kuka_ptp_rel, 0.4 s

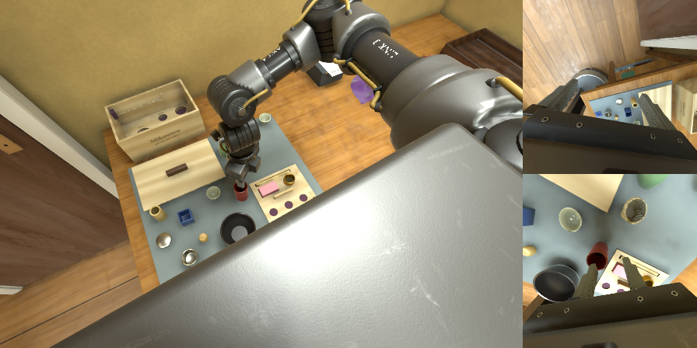R joints 81 21 -112 112 -69 -17 -38, 413 -153 109, 0 0 -100, 60 -80 0, 45. L joints 125 55 -128 128 -71 10 -144, 411 370 318, 0 0 -100, 84 -54 0, 110. Torso joints 861. Base. Head -30 62. Camera 106 -33 738, 41 -23 -88, -50 -87 0

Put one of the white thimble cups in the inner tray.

R: PTP_REL {A1 -1.71, A2 -10.64, A3 1.07, A4 -12.66, A5 0.34, A6 3.07, A7 -1.17}
L: PTP_REL {A1 -0.02, A2 -0.16, A3 0.06, A4 0.19, A5 0.03, A6 -0.05, A7 0.33}
